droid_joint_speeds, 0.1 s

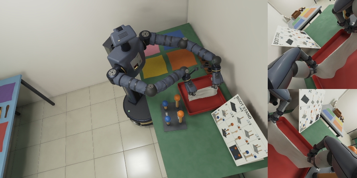R joints 93 0 -102 74 59 -90 107, 610 39 160, 2 -2 -100, 87 -50 3, 0, tips 16 38 125, 23 50 125, 8 49 124, -10 43 56, -22 42 51. L joints 78 25 -68 45 95 -63 -42, 727 172 160, 2 -2 -100, -58 81 -3, 0, tips 14 -39 125, 24 -47 125, 7 -50 127, -10 -43 56, -22 -42 50. Torso joints 696. Base. Camera 849 -659 1489, -44 32 -84, 80 56 -21

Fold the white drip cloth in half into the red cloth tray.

[-0.15, -0.10, -0.08, -0.06, -0.13, 0.00, 0.16, 1.00, 0.000, 0.000, 0.000, 0.000, 0.000, 0.000, 0.000, 0.000, 0.000, 0.000, 0.000, 0.000, 0.000, 0.000, 0.000, -0.17, 0.02, 0.09, -0.02, 0.06, 0.08, -0.23, 1.00, 0.000, 0.000, 0.000, 0.000, 0.000, 0.000, 0.000, 0.000, 0.000, 0.000, 0.000, 0.000, 0.000, 0.000, 0.000, 0.000, 0.000, 0.000, 0.00]
